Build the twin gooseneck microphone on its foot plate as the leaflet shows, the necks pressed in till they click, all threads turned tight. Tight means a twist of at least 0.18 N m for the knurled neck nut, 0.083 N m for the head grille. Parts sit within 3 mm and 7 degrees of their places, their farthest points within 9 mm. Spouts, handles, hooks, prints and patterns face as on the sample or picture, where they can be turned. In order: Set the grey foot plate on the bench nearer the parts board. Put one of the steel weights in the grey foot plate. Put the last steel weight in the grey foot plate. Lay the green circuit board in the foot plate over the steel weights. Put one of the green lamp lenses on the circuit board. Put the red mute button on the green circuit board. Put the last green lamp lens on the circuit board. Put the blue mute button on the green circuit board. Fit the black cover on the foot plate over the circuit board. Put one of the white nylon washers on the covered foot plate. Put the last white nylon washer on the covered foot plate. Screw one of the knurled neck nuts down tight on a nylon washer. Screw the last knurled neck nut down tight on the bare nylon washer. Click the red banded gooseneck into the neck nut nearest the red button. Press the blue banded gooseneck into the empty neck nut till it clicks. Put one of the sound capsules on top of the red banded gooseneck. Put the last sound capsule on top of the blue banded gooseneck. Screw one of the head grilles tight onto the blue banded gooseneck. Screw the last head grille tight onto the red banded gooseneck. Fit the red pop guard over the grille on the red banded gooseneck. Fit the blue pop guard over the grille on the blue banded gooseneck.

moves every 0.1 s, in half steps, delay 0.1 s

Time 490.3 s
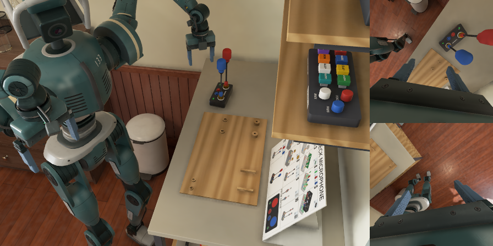C545 R415660389500600500440500420110e341620385 L506723563500600500598500520080e449626588

hold
hold
hold
hold
hold
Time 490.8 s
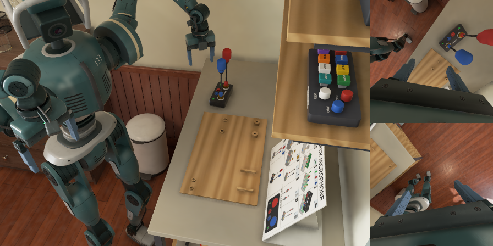C545 R415660389500600500440500420110e341620385 L506723563500600500598500520080e449626588

done
